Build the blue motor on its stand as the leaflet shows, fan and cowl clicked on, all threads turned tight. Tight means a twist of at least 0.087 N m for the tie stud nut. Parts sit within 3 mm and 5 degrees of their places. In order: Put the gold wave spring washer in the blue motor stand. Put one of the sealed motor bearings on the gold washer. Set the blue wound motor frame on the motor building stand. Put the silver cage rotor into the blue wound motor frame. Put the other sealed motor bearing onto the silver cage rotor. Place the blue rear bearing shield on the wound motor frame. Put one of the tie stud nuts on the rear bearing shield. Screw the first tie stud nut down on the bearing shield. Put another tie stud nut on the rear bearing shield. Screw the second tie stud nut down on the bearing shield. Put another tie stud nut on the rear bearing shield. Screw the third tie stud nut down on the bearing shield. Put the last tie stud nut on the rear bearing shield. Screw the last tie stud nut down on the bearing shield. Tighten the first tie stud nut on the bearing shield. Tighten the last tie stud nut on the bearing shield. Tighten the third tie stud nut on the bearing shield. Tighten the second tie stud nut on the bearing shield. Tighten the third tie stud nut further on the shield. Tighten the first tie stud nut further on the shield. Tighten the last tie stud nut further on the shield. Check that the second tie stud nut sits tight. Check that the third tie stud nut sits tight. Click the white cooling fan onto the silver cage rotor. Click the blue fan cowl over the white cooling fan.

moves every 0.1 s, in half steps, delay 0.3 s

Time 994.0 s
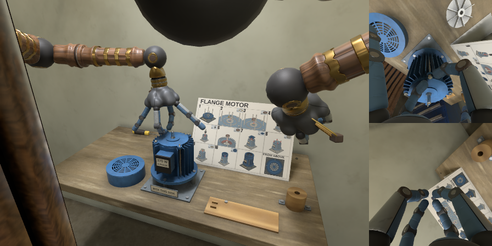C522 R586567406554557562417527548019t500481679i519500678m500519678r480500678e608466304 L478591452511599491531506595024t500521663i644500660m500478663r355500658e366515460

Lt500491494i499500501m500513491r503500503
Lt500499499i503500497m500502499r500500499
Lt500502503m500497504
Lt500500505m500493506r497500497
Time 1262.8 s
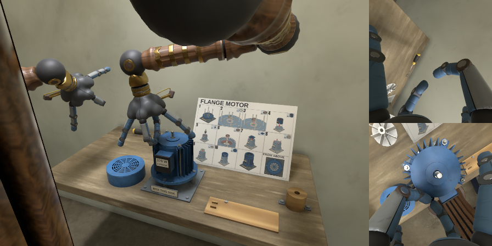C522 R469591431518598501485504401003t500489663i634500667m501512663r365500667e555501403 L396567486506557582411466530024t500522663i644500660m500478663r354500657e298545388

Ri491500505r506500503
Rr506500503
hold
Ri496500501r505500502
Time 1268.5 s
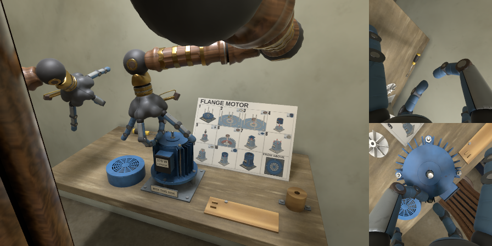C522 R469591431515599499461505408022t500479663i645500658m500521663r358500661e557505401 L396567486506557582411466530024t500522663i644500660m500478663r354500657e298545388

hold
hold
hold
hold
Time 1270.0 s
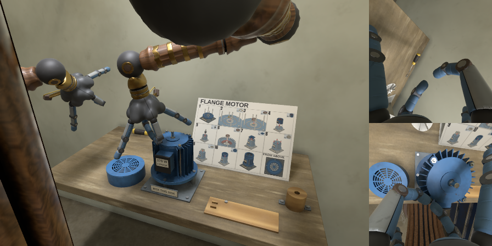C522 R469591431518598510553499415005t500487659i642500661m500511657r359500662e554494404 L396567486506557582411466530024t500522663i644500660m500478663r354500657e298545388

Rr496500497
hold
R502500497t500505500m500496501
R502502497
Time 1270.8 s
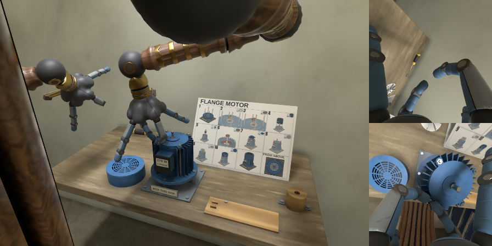C522 R469591430517598510559498420010t500486663i645500659m500515663r354500658e555493404 L396567486506557582411466530024t500522663i644500660m500478663r354500657e298545388

Rt500504497i499500500m500494495r502500502
Ri499500501r504500504
Rt500505497i499500501m499496496r505500504
Ri500500499m499495496
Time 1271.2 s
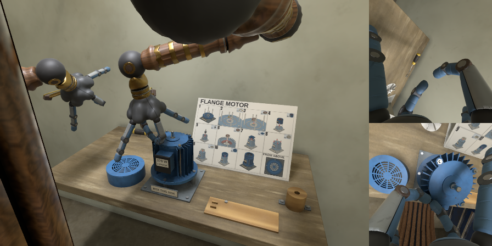C522 R469591430517598510559498420004t500487663i645500659m501511664r354500657e555493404 L396567486506557582411466530024t500522663i644500660m500478663r354500657e298545388

Rt500505497i499500500m499494495
Rt500505496i499500501m499493494r503500502
Ri496500503m499492494r503500503
Rt500506496i495500504m499491493r504500503
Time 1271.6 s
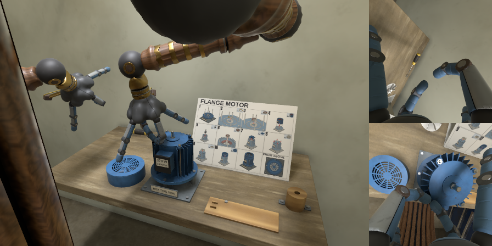C522 R469591431517598510559498420003t500488663i642500661m501511663r359500662e555493404 L396567486506557582411466530024t500522663i644500660m500478663r354500657e298545388

hold
Rt500507495i497500502m499489492
Rm499489491r501500501
R502502497t500508494i497500502m499488490r502500501
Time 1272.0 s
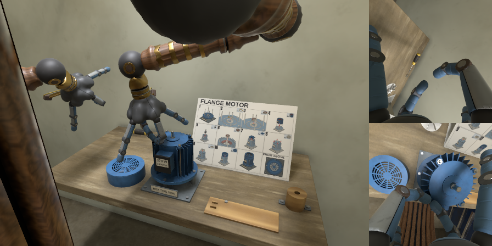C522 R469591431517598510559498420003t500488663i638500664m501511663r362500664e555493404 L396567486506557582411466530024t500522663i644500660m500478663r354500657e298545388

hold
Rt500509493m499486489r502500501
Ri498500501r501500501
Rt500510493m499485488r501500501
hold
Rt500511492i499500501m499483487r502500501
Rt500511491i498500501m499483486r502500501
Rt500512491i498500502m499482485r502500502
hold
R502504497t500513490i498500501m499481484r502500501
Rt500513489i498500501m499480482r502500501
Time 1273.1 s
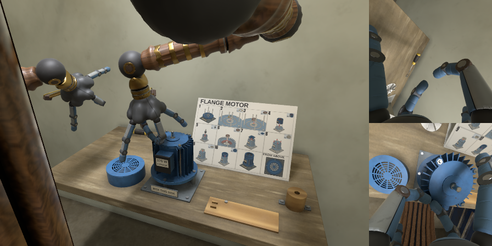C522 R469591431517598510559498420003t500488663i631500668m501511663r369500668e555493404 L396567486506557582411466530024t500522663i644500660m500478663r354500657e298545388

hold
Rt500514488i499500501m499479481r501500501
hold
Rt500515488i498500501m499477480r503500501
hold
Rt500516487i498500501m499476478r502500501
hold
Rt500517486i498500501m499475477r501500501
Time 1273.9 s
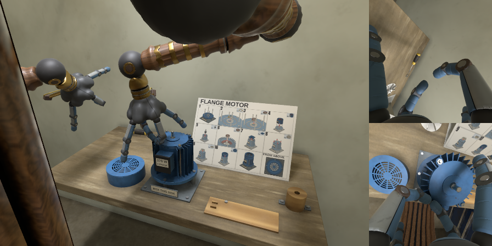C522 R469591431517598511559498420003t500489663i628500671m501511663r373500671e555494404 L396567486506557582411466530024t500522663i644500660m500478663r354500657e298545388

Rt500517485i498500501m499474476r502500501
hold
Rt500518484i498500501m499473474r502500501
hold
Rt500519484i497500502m499472473r502500501
hold
Rt500519483m499471471r502500501
hold
Rt500520481i498500501m499470469r503500501
hold
R502504497502510501500t500521481i497500501m499469468r502500501
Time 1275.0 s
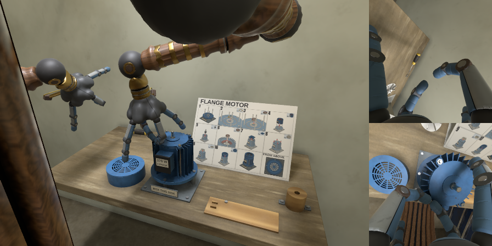C522 R469591431517598511559498420003t500489663i622500674m501511663r378500674e555494404 L396567486506557582411466530024t500522663i644500660m500478663r354500657e298545388

R501504498503532499500
R501504498503548499500t500522480i498500501m499468466r502500501
R501504498503552502500e494522501
R501504498503552502500t500523479i498500501m499467465r502500502
R503504499503552502500t500523478m499466464r502500501
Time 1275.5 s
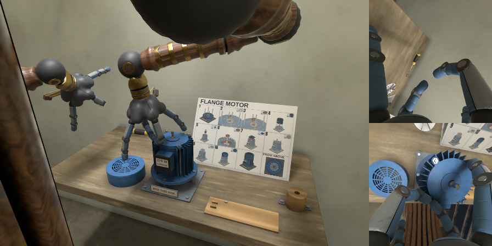C522 R469591431519598509546499411003t500489663i619500675m501511663r380500675e554495404 L396567486506557582411466530024t500522663i644500660m500478663r354500657e298545388

R504504498503540502500
R502504497502520501500
hold
hold
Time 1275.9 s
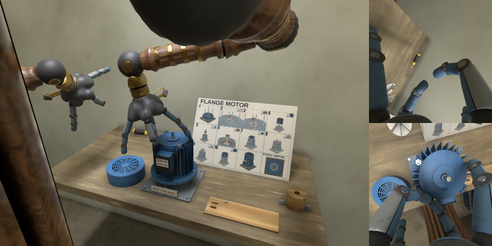C522 R469591431519598504510502401003t500489663i617500676m501511663r383500676e554499404 L396567486506557582411466530024t500522663i644500660m500478663r354500657e298545388

R501498498i498500501r501500501
hold
hold
hold
Rt500520481m499470469
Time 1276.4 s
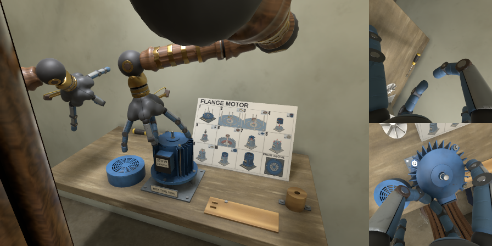C522 R469591431519598503505502400003t500489663i616500677m501511663r384500677e554500404 L396567486506557582411466530024t500522663i644500660m500478663r354500657e298545388

R502502497t500509493m499486489
Rt500499500m500500501
R502504497m500501500
Rt500498500m500502500
Rt500497500m500503500
Rt500495501i502500499m500506501r498500499
Rt500490501i515500492m500511501r484500491
Rt500490501i520500489m499511501r480500489
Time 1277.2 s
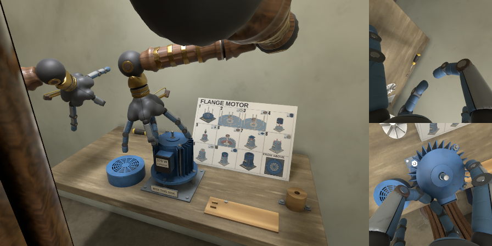C522 R469592431519598503505502400005t500487663i615500677m501512663r385500677e554501403 L396567486506557582411466530024t500522663i644500660m500478663r354500657e298545388

Rt500494500i520500488m499505500r480500488
R501498498t500500499i515500489r485500489
Rt500502500i511500491m500499500r489500491
R501496498t500502500m500499500
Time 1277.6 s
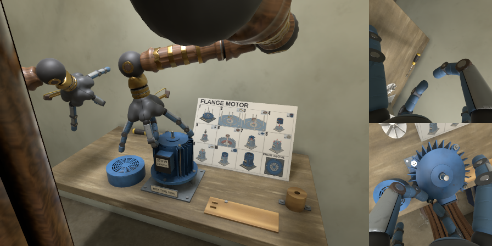C522 R469592431519598503505502400025t500478663i631500669m500522663r368500669e554501403 L396567486506557582411466530024t500522663i644500660m500478663r354500657e298545388

Ri504500496m500499500
Ri502500498r498500498
R502496497
hold
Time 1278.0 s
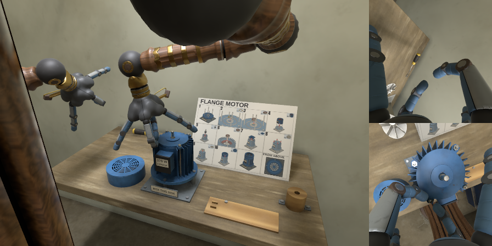C522 R469592431519598503505502400023t500479663i644500659m500522663r356500659e554501403 L396567486506557582411466530024t500522663i644500660m500478663r354500657e298545388

Ri501500500
hold
hold
hold
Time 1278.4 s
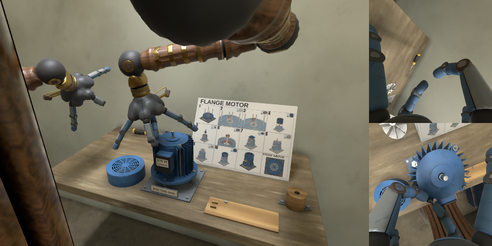C522 R469591431519598503505502400023t500479663i645500657m500521663r354500657e554500403 L396567486506557582411466530024t500522663i644500660m500478663r354500657e298545388

hold
R499500497500502500500t500505500m500496500
R498500496m500495500
Rt500505500m500495500
Rt500505500m500495500
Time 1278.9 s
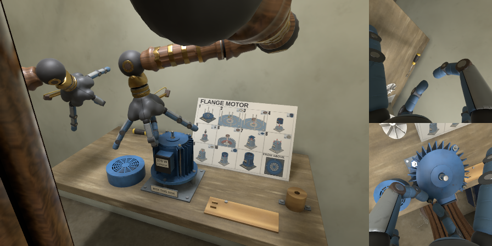C522 R469591431519598503505502400023t500479663i646500657m500521663r354500657e554500403 L396567486506557582411466530024t500522663i644500660m500478663r354500657e298545388

Rt500505500m500495500
Rt500505500m500495500
Rt500505500m500495500
Rt500500499m500494500
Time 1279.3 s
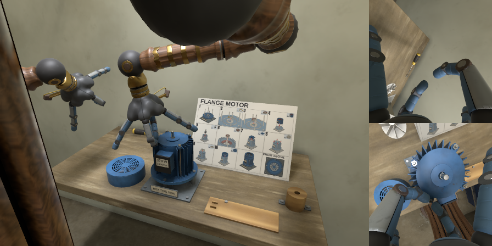C522 R469591431520598503504502400011t500485663i646500658m500516663r354500657e554501404 L396567486506557582411466530024t500522663i644500660m500478663r354500657e298545388

Rt500504496m500494495r501500501
Rt500504496i498500502r503500503
Ri497500502m500496495r504500504
Ri497500503m500495496r505500504
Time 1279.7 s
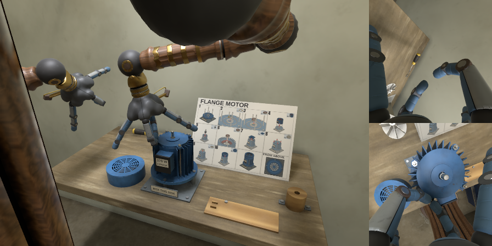C522 R469591431519598503504502400004t500489664i646500658m500512664r354500657e554500404 L396567486506557582411466530024t500522663i644500660m500478663r354500657e298545388

Rt500505497i498500502m500494495r505500504
Ri495500504m500493495
Rt500506496i497500502m500492494r503500502
hold
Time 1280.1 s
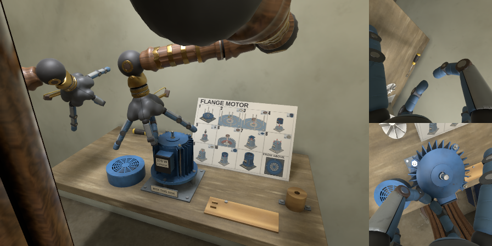C522 R469591431519598503505502400004t500489663i643500660m500512663r358500661e554501404 L396567486506557582411466530024t500522663i644500660m500478663r354500657e298545388

Rt500507495m500490493r503500502
hold
R502502497t500508494i505500496m500489491r502500502
hold
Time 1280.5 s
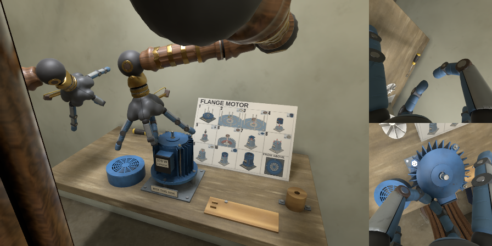C522 R469591431519598503505502400003t500489663i635500666m500512663r363500664e554501404 L396567486506557582411466530024t500522663i644500660m500478663r354500657e298545388

Rt500509493i504500497m500487490r502500502
hold
Rt500510493m500486489r502500501
hold
Rt500511492i500500499m500484488
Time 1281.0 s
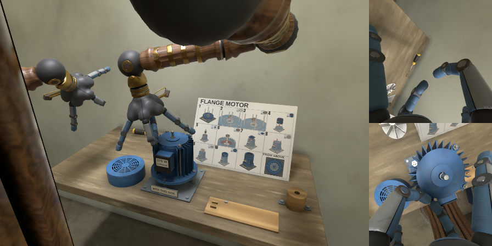C522 R469591431519598503505502400003t500489663i636500666m500512663r365500666e554501404 L396567486506557582411466530024t500522663i644500660m500478663r354500657e298545388

Rt500511491m500484487r502500501
Rm500483486
hold
Rt500512490i504500497m500481485r502500501
hold
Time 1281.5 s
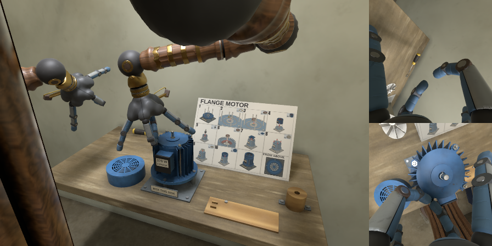C522 R469591431519598503505502400003t500489663i634500667m500512663r367500668e554501404 L396567486506557582411466530024t500522663i644500660m500478663r354500657e298545388

R502504497t500513489i504500497m500480483r502500502
hold
Rt500514488m500479482r502500501
hold
Rt500515487i502500498m500478480r502500501
hold
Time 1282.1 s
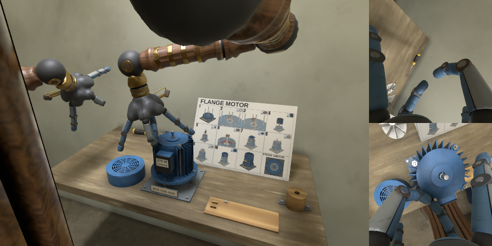C522 R469591431519598503505502400003t500489663i633500668m500512663r370500670e554501404 L396567486506557582411466530024t500522663i644500660m500478663r354500657e298545388

Rt500516487i502500499m500476479r502500501
hold
Rt500517485m500475477r502500501
hold
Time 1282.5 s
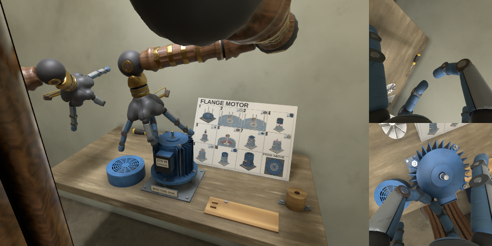C522 R469591431519598503505502400003t500489663i630500670m500512663r373500671e554501404 L396567486506557582411466530024t500522663i644500660m500478663r354500657e298545388

Ri499500500m500474476r502500501
Rt500518484i498500501m500473475
Ri497500502m500473474r502500501
Rt500519483i494500504m500472473r502500501
hold
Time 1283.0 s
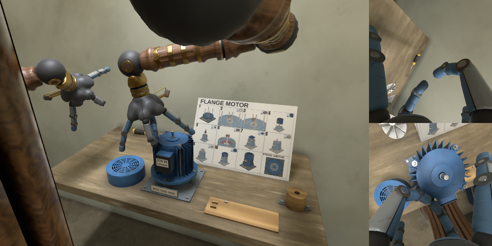C522 R469591431519598503505502400003t500489663i634500668m500512663r375500672e554501404 L396567486506557582411466530024t500522663i644500660m500478663r354500657e298545388

Rt500520482m500471472r502500501
hold
Rt500521481i498500501m500470470r502500502
hold
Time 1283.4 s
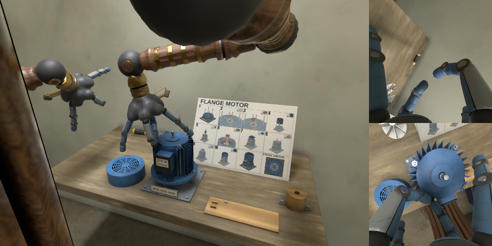C522 R469591431519598503505502400003t500489663i627500672m500512663r378500673e554501404 L396567486506557582411466530024t500522663i644500660m500478663r354500657e298545388

Rt500521480i497500501m500469468r503500501
Rt500522480i497500501m500468468
Rt500522479i496500502m500468467r502500501
Ri495500503m500467466r501500501
Rt500523478i494500503m500467465r502500501
hold
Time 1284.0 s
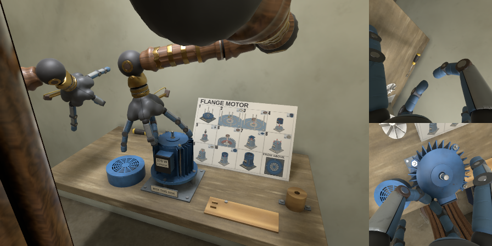C522 R469591431519598503505502400003t500489663i623500674m500512663r382500675e554501404 L396567486506557582411466530024t500522663i644500660m500478663r354500657e298545388

hold
hold
R502504497502524504500
R502504497504546505500
R502504497504554505500i499500500r501500501
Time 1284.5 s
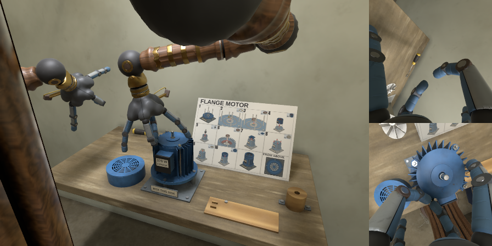C522 R469591431519598503505502400003t500489663i617500677m500512663r383500676e554501404 L396567486506557582411466530024t500522663i644500660m500478663r354500657e298545388

R502504497504556505500e509526489
R502504497506556506500
R502504497507556507500
R505504496507556507500
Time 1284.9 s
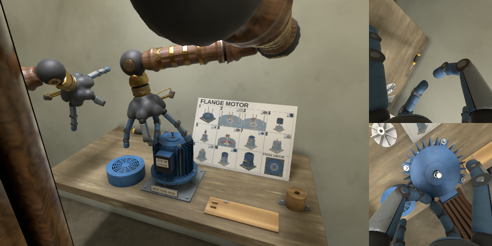C522 R469591431517599500478504403003t500489663i616500677m500512663r383500677e555504402 L396567486506557582411466530024t500522663i644500660m500478663r354500657e298545388

R505504496507556507500e517526482
R503504495507556507500t500524477m497466463
R504504493507552507500
R504504493505532503500
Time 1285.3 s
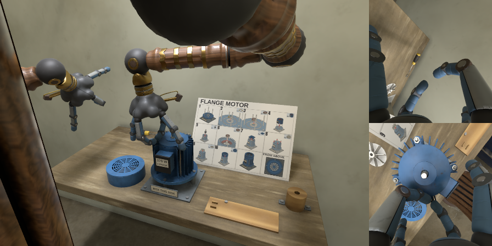C522 R468591431512599499441506420004t500489663i616500677m502512663r384500677e558510399 L396567486506557582411466530024t500522663i644500660m500478663r354500657e298545388

R504504493502512501500
hold
hold
Rt501524476m493466463
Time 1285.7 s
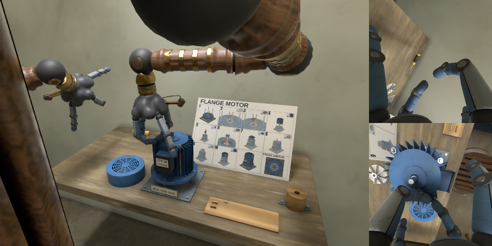C522 R468591431508600501417507444004t500489664i616500677m504512663r384500677e561514396 L396567486506557582411466530024t500522663i644500660m500478663r354500657e298545388

R502498497500500500500
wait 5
Rt501524476m492466463
Rt501524476
Rt501523477m493466463
R502500497t500512490m496482485
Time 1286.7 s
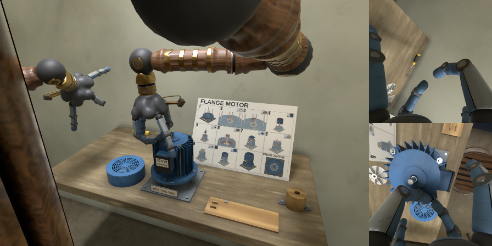C522 R468591431507600501417506445004t500489664i616500677m504512664r384500677e561514395 L396567486506557582411466530024t500522663i644500660m500478663r354500657e298545388

R503502495t500499500m500499500
R503504495m500501500
R503504495t500498500m500502500
Rt500497500m501503500
Rt500496500m500504500
Rt500492500i514500493m498510501r486500493
Ri517500491m497511501r480500488
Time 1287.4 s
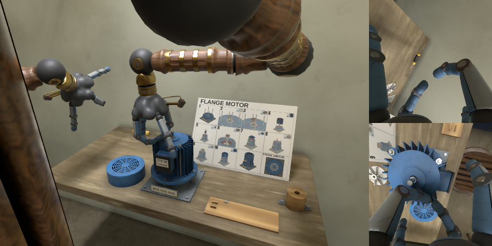C522 R469592431507600501417507445006t500487664i616500677m504513663r384500677e561515395 L396567486506557582411466530024t500522663i644500660m500478663r354500657e298545388

Ri517500490m496508500r479500487
Rt500499500i516500489m498501500r483500488
Rt500500499i514500490m499498500r489500491
Ri510500492r493500494
